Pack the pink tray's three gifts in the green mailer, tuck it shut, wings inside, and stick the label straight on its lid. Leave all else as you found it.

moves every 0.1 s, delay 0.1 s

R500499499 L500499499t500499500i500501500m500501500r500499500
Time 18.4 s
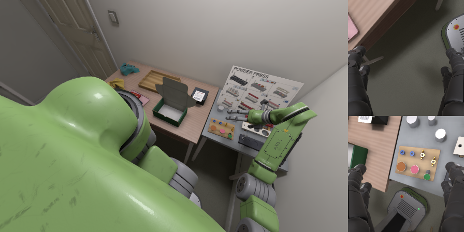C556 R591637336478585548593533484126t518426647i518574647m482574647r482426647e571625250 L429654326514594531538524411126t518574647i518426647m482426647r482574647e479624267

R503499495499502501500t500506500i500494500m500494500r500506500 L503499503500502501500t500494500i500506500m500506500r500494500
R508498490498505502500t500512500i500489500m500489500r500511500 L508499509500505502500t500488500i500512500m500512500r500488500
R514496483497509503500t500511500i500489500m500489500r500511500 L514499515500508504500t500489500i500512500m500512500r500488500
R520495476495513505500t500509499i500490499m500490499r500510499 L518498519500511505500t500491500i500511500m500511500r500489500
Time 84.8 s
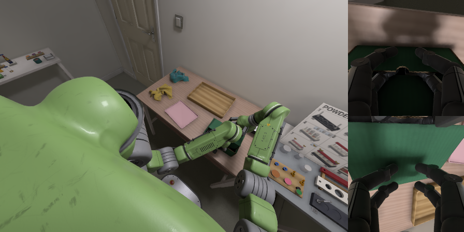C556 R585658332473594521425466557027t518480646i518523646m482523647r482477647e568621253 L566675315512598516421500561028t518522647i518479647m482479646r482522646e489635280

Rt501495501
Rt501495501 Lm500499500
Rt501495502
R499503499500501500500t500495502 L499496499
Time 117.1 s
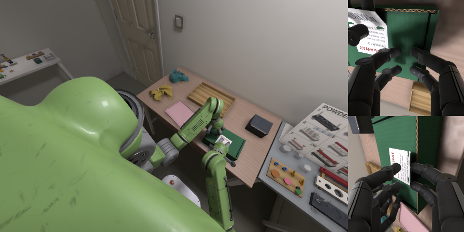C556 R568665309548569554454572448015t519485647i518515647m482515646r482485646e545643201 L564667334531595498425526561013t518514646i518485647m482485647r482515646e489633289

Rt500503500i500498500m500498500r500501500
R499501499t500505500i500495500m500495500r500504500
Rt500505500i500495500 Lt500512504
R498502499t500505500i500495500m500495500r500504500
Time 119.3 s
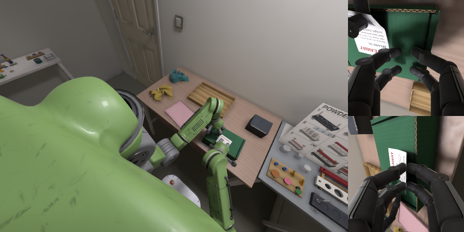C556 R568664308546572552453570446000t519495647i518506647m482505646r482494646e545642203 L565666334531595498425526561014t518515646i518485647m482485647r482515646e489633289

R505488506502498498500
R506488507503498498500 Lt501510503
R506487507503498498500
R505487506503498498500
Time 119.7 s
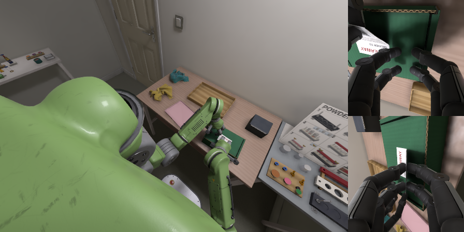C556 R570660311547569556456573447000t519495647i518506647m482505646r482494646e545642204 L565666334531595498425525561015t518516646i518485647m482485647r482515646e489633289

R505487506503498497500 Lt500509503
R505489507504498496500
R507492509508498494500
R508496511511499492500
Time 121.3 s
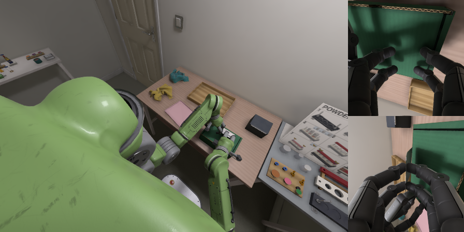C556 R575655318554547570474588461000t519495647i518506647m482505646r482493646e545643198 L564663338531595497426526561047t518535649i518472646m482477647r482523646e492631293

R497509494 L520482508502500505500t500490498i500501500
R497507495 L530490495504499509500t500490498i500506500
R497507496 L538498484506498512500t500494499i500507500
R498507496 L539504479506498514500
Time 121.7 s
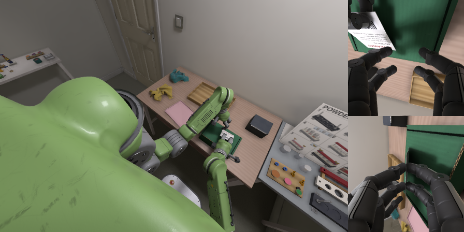C556 R574659316554547570476588459000t519495647i518506647m482505646r482493646e545643196 L574658340522598501423516562038t518526647i518472646m482476647r482524646e505624296

R498507496 L536507479505498513500
R498505497 L522511485503499508500
R498504498 L509514492501499504500
R497503499 L500510497
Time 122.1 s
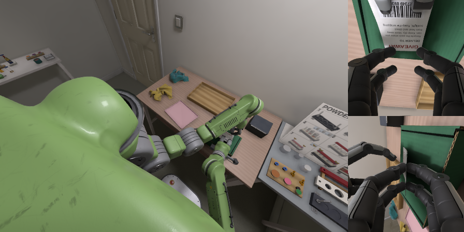C556 R573662315554547570476588459000t519495647i518506647m482505646r482493646e544643195 L586662333505600507420500560032t518524647i518475646m482476647r482524646e515619295

R497503499 L498503500
hold
hold
hold
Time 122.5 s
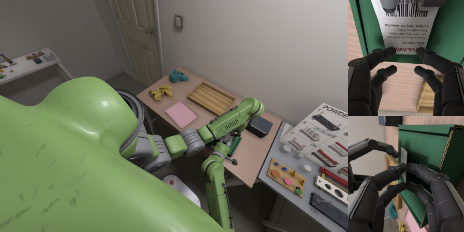C556 R573663314554547570476588459000t519495647i518506647m482505646r482493646e545643194 L586664333505600507420500560032t518524647i518476646m482476647r482524646e516619295

hold
hold
R499499499
hold
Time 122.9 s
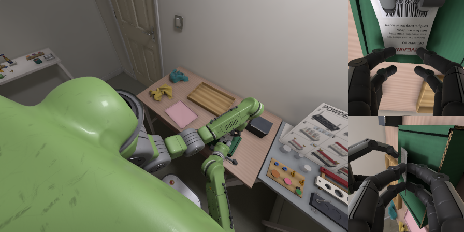C556 R573663315554547570476588459000t519495647i518506647m482505646r482493646e545643194 L586664333505600507420500560032t518524647i518476646m482476647r482524646e516619295

hold
hold
hold
Re500501501 Le499494500
Re500502501 Le498489499
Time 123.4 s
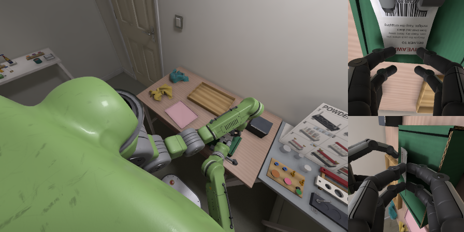C556 R573663314554547570476588459000t519495647i518506647m482505646r482493646e545644194 L586664333505600507420500560032t518524647i518476646m482476647r482524646e516619295

hold
Re500501501 Le499494500
hold
hold
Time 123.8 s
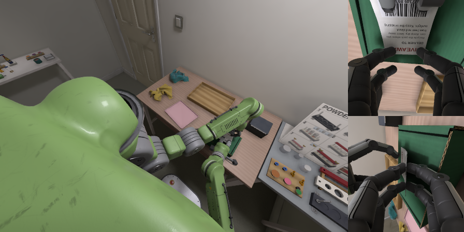C556 R573663314554547570476588459000t519495647i518506647m482505646r482493646e545644194 L586664333505600507420500560032t518524647i518476646m482476647r482524646e515616295

L499500499
hold
hold
R500499499 L500499498 B500501500
R502499497 L502499497 B500503500
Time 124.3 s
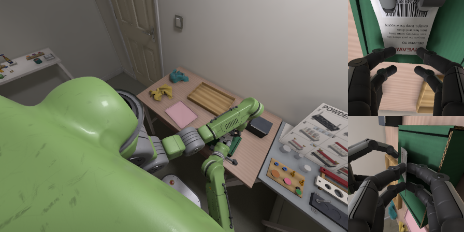C556 R573663314554547570476588459000t519495647i518506647m482505646r482493646e545644194 L586664332505600507420500560032t518524647i518476646m482476647r482524646e515616295

R503500496500499499500 L503499496 B500506499
R504500495 L504500495 B500509498
R505500494 L505499495 B500511498
R506499493 L506499494 B500513498
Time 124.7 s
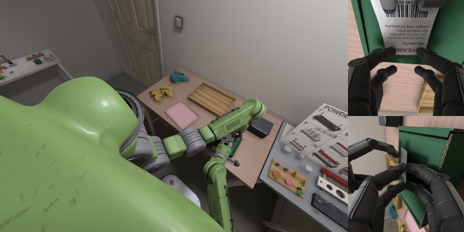C556 R575663312553547571477588459000t519495647i518506647m482505646r482493646e544644192 L589664331505600507420500560032t518524647i518476646m482476647r482524646e516615295

R508499492500500500500 L507499493 B500514498
R509499492 L508499491 B500515498
R509500491 L509499491500499499500 B500515498
R509500491500499500500t499512494i500482491m500487493 L508500491 B500515498
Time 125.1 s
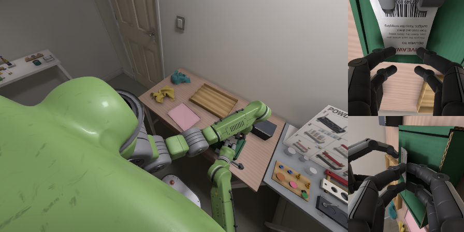C556 R580663309553547571477588459000t519495647i518506647m482505646r482493646e543643188 L593664327505600507420500559032t518524647i518476646m482476647r482524646e519615293

R508500491 L508499492 B500515498
R508499492 L508498492 B500514498
R506499493 L506500493 B500512498
R505499494 L505500495 B500510498
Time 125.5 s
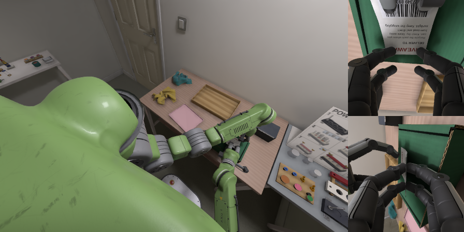C556 R583663306552547571477588459000t518495647i518506647m482505646r482493646e542642185 L596664324505600507419500559032t518524647i518476646m482476647r482524646e522614292

R505500495 L504499495 B500508499
R503499497 L503499496 B500505500
R501499498
hold
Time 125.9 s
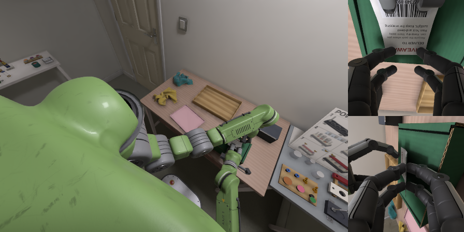C556 R585663304552547571477588459000t518495647i518506647m482505646r482493646e541642184 L598664323505600507419500559032t518524647i518476646m482476647r482524646e523613292

hold
hold
hold
hold
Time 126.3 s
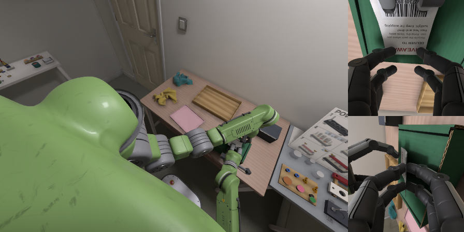C556 R585663304552547571477588459000t518495647i518506647m482505646r482493646e540642184 L598664323505600507419500559032t518524647i518476646m482476647r482524646e522613292

R499494502500501500500 L498494502500501500500
R500488505500502500500 L497489504500502500500
R498485509500503500500 L496488507500503500500
R495486511500504500500 L494491509500503500500
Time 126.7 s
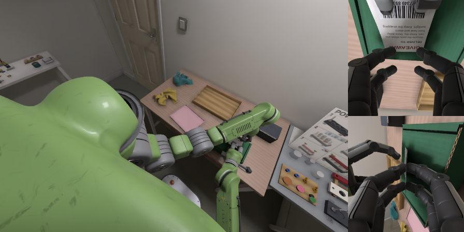C556 R585659307554547570476588459000t518495647i518506647m482505646r482493646e541642187 L597661325505600507421500561032t518524647i518476646m482476647r482524646e522612293

R490492511500503499500 L492497509500503500500
R487499510499503499500 L492502507500502500500
R487507505 L494506503
R490511500 L497508500
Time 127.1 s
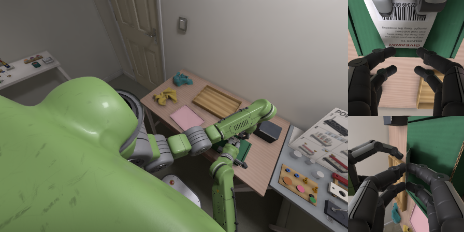C556 R581659310557547567475588460000t518495647i518506647m482505646r482493646e544643192 L594662327506600507423500564032t518524647i518476646m482476647r482524646e521613294

R494512497 L498508498
R496509497 L499507498
R498505498 L499505498
hold
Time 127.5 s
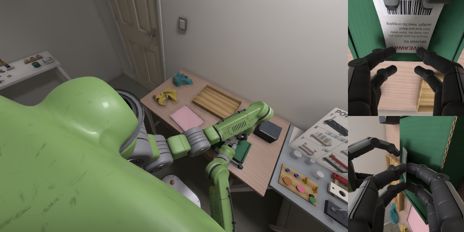C556 R579663310557547567475588460000t518495647i518506647m482505646r482493646e544643191 L594665327506600507423500564032t518524647i518476646m482476647r482524646e520614294

hold
L498499500
hold
L498503499502500499500
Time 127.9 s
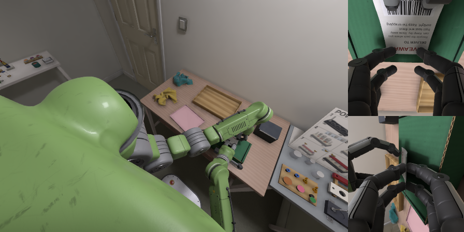C556 R579663309557547567475588460000t518495647i518506647m482505646r482493646e544643191 L594665327506600507423500564032t518524647i518476646m482476647r482524646e520615294

L498507499503500498500
L499509499502500498500
L500506499
L499505499
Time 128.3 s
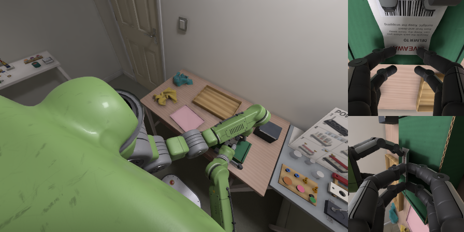C556 R579663310557547567475588460000t518495647i518506647m482505646r482493646e544643191 L594667327508599510423500564032t519524647i518476646m482476647r482524646e519617293

hold
Li500500501
hold
Rt500509495i500486493m500490496r500511495 Lt500499500
Rt500503499i500495498m500497499r500504499
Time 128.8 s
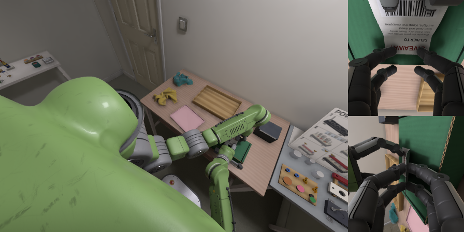C556 R579663310557547567475588460000t518495647i518506647m482505646r482493646e545643191 L594667327508599509423500564032t519525647i518477646m482476647r482524646e519617293

Rt500499500i500501500m500501500r500499500 Li500499501
Rt500499500i500501500m500501500r500499500
Rt500498500i500502500m500501500r500498500
Rt500498500i500502500m500502500r500498500 Lt500498500
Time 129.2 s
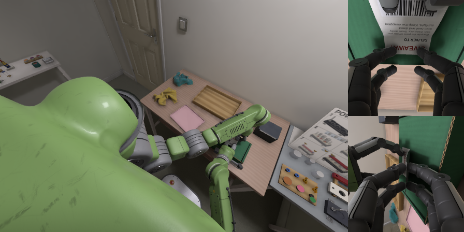C556 R579663310557547567475588460000t518493647i518508647m482507646r482491646e545643191 L595667327508599509423500564032t519525647i518476646m482476647r482524646e519617293

Rt500493500i500506500m500506500r500494500
Rt500490500i500511500m500510500r500490500
Ri500511499m500508500r500493500 Li500499501
Ri500509499r500497500
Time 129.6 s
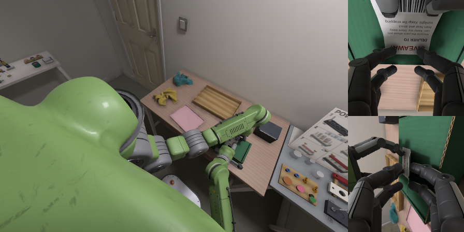C556 R579663310557547567475588460017t518484647i518517647m482515646r482484646e545643191 L595667327508599509423500564032t519524647i518476646m482476647r482524646e519617293

hold
Li500498501
hold
Ri500499500
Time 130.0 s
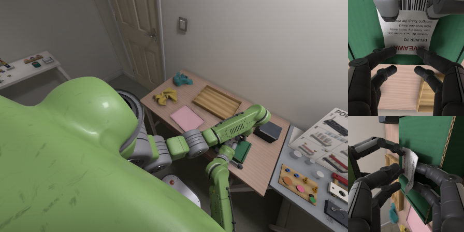C556 R579663310557547567475588460023t518483647i518522646m482517646r482483646e545643191 L595667327508599509423500564032t519524647i518476646m482476647r482524646e519617293

Li500498502
Ri500497500
Ri500497501 Lt499498500
R499499498i500497501
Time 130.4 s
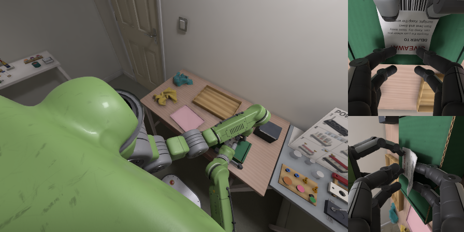C556 R579663310557547567475588460021t518483647i518519646m482517646r482483646e545643191 L595667327508599509423500564030t518523647i518477647m482476647r482524646e519617293

R496499495i500497501
R493499492
R490497487
R488495482i500497498 Lt500501500i500497501
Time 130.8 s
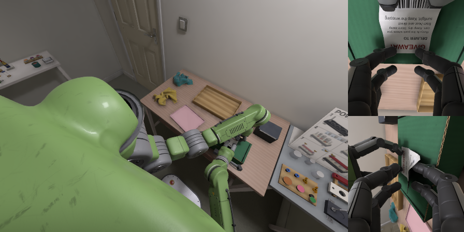C556 R577662307557547567475588460019t518483647i518518648m482517646r482483646e545643188 L594667327508599508423501564029t518522646i518477647m482476647r482524646e519617293

R488494476i500497498 Lt501502500
R490491470i500498498 Li500496501
R499490467
R509491465 Lt500502501
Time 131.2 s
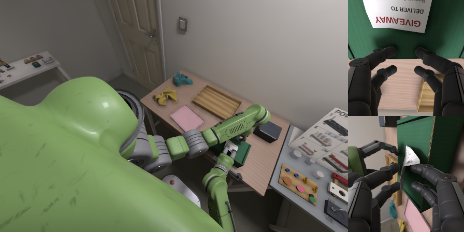C556 R574659295557547567475588460016t518483647i518515646m482517646r482483646e549639177 L595667327508599509423501564030t518523646i518477646m482476647r482524646e519617293

R515492464i500501500 Li500496502
R516492466 Lt500503501
R513494473i500502500
R508496482 Li500495502
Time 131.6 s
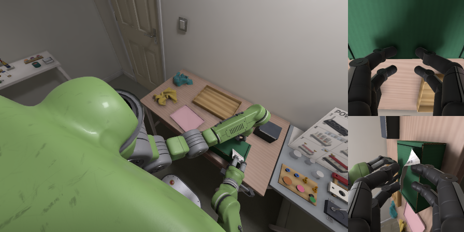C556 R580656281557547567475588460017t518483647i518516646m482517646r482483646e544631162 L595667327508599509423500564030t518523646i518477646m482476647r482524646e519617293

R504498492i500502501 Lt500503501
R501499498
Lt500504501i500494502
hold
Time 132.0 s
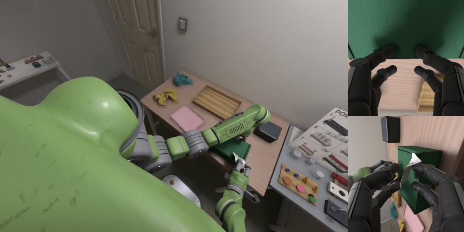C556 R582656279557547567475588460019t518483647i518518647m482517646r482483646e542630160 L595667327508599509423501564030t518523646i518477646m482476647r482524646e519617293

hold
Ri500499500
R500500501
Li500493502
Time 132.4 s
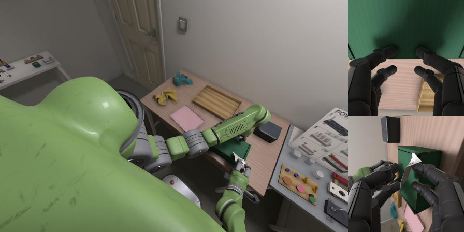C556 R582656279557547567475588460019t518483647i518518647m482517646r482483646e542630160 L595667327508599509423500564031t518524646i518477646m482476647r482524646e519617293

R499500501
R499500501
Li500493502
hold
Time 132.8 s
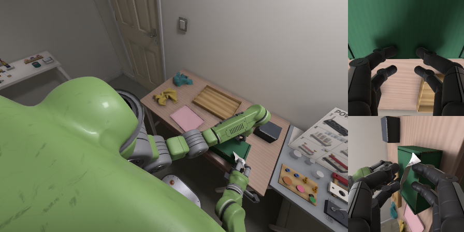C556 R582656279557547567475588460019t518483647i518517647m482517646r482483646e542630160 L595667327508599509423500564031t518524646i518477646m482476647r482524646e519617293

Rt500504499i500496500m500497500r500502500 Lt500504501
Rt500506500i500495500m500495500r500504501 Li500492502
Ri500495500
Rt500505500i500494500m500495500r500505500
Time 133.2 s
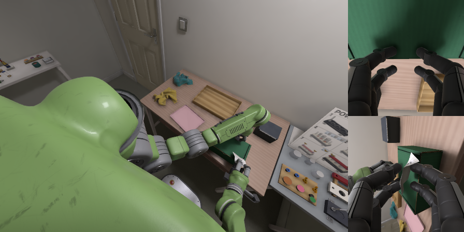C556 R582656279557547567475588460009t518488647i518513647m482513646r482486647e542630160 L595667327508599509423500564031t518524646i518477646m482476647r482524646e519617293

Rt500505500i500495500m500495500r500506500
Rt500501499i500494499m500495500r500506499
Ri500492499m500495500r500506500 Li500492502
Rt500500499m500495500r500505500
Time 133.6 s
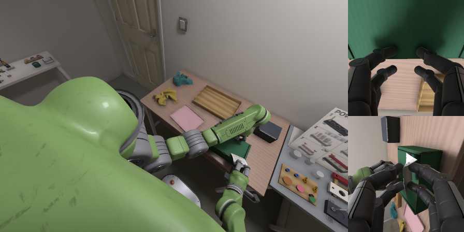C556 R582656279557547567475588460006t518489647i518510648m482508647r482492647e542630160 L595667327508599509423500564032t518524646i518476646m482476647r482524646e519617293

Rt500506498i500494497m500496498r500504498
Rt500507498i500494496m500494496r500506496
Rt500505499i500498498m500496497r500504497 Li500491502
Rt500502500
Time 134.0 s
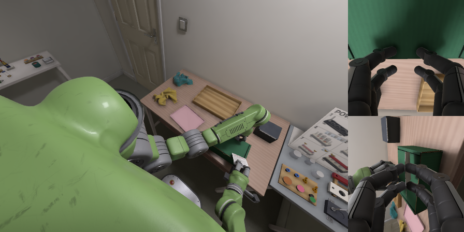C556 R582656279557547567475588460000t518493646i518506646m482507646r482493646e542630160 L595667327508599509423500564032t518524646i518476646m482476647r482524646e519617293

Rm500497499 Lt501503502
Ri500496498
Rt500502499
L498504500t500503501
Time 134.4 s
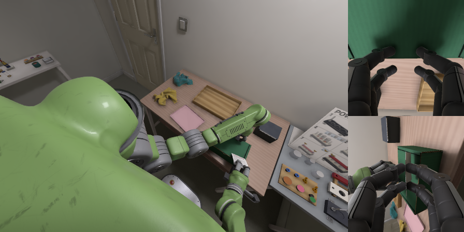C556 R582656279557547567475588460000t518493646i518506646m482507646r482493646e542630160 L595667327508599509423500564034t519524647i518474647m482476647r482524646e519617293

R499498500 L498500500i500494501
R500495501 L498494500i500495501
R503492504 L499483500
R505491508 L500474501t499498499i500503499
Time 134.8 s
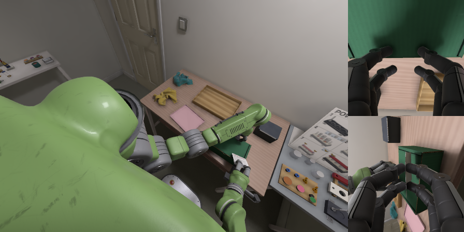C556 R582654279557547567475588460000t518493646i518506646m482507646r482493646e541630161 L594664327508599509423500564041t519527648i518469648m482476647r482524646e519616293

R508492513 L501474502i500506499
R510495515 L501479503i500506499
R507497510 L501488502
hold
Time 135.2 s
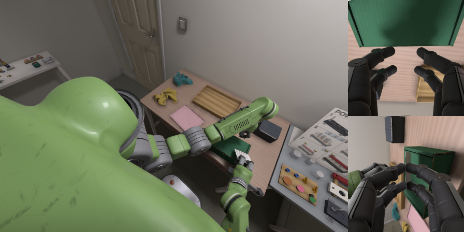C556 R586652285557547567475588460000t518493646i518506646m482507646r482493646e537634167 L595656328508599509423500564034t518525647i518475647m482476647r482524646e521612294

R499499500
L498499499
hold
hold
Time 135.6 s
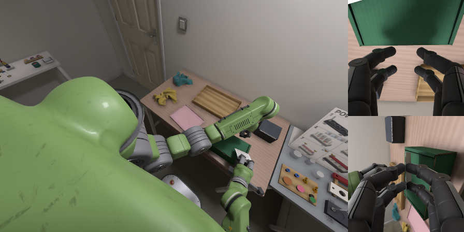C556 R586652285557547567475588460000t518493646i518506646m482507646r482493646e537634168 L595656328508599510423500564033t518525647i518475647m482476647r482524646e521612294

hold
R498499499
L498499500
L498499500
hold
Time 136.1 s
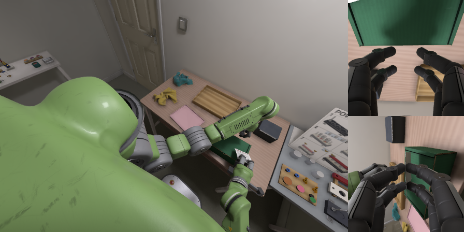C556 R586652284557547567475588460000t518493646i518506646m482507646r482493646e537634167 L595656328508599509423500564033t518525647i518475647m482476647r482524646e520612294

hold
B500505498
B499517494
B499533489
B498546485
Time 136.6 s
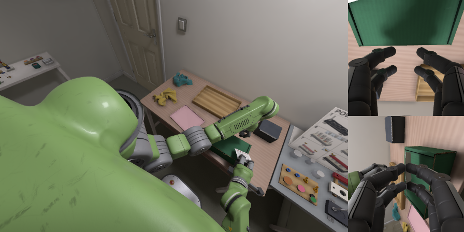C556 R585652285557547567474588460000t518493646i518506646m482507646r482493646e533634170 L593656329507599510423499564033t518525647i518475647m482476647r482524646e516612297

B498552484
B498549484
B499540487
B499526491
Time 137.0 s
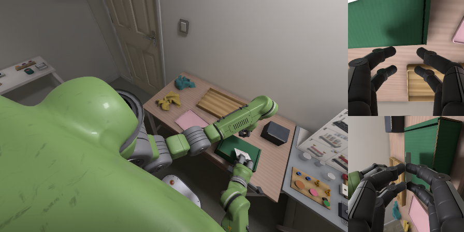C556 R587651284557547567476588459000t518493646i518506646m482507646r482493646e538634167 L595655328508599509423501563033t518525647i518475647m482476647r482524646e522612294

R506501495501500501500
hold
hold
hold
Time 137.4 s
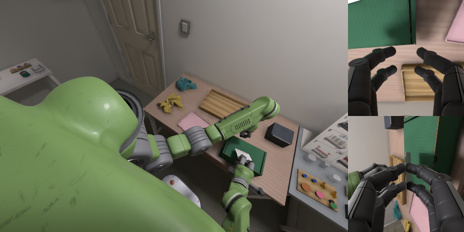C556 R586652284557547567475588460000t518493646i518506646m482507646r482493646e537634167 L595656328508599510423500564033t518525647i518475647m482476647r482524646e521612294

hold
hold
hold
hold
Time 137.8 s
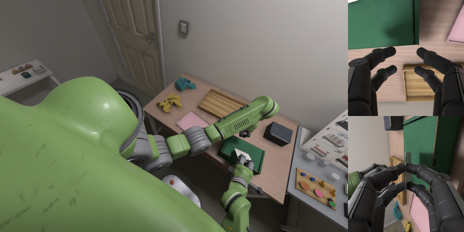C556 R586652285557547567475588460000t518493646i518506646m482507646r482493646e538634167 L595656328508599509423500564033t518525647i518475647m482476647r482524646e521612294

hold
hold
R504500505500502499500 L504500494500498500500
R509501513499505498500 L508501489499496501500
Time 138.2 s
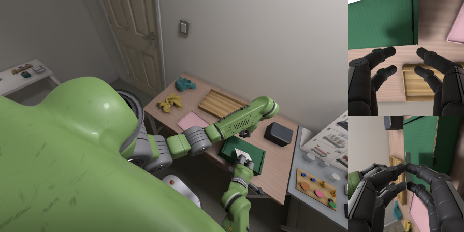C556 R586652285557547567475588460000t518493646i518506646m482507646r482493646e537634169 L595656328508599510423500563033t518525647i518475647m482476647r482524646e521612294

R517502521499508498500 L511502486498494501500
R522503526499510497500 L513502486498494501500
R519510523499508498500 L514502485499495501500
R511516516499505499500t500503499i500495498m500497499 L513503486499497500500
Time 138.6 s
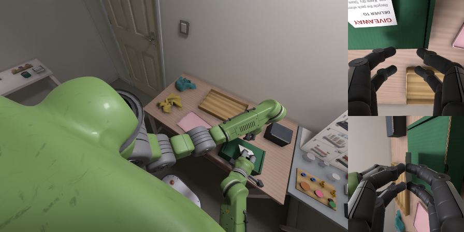C556 R594653294566545559473589462000t518493646i518506646m482507646r482493646e540641183 L600657322505600508418500557033t518525647i518475647m482476647r482524646e526609292

R504518505 L512503486500498500500
R498516498r500503499 L511503487
R496514495i500496498m500498499 L511504488
R496510496 L511506489
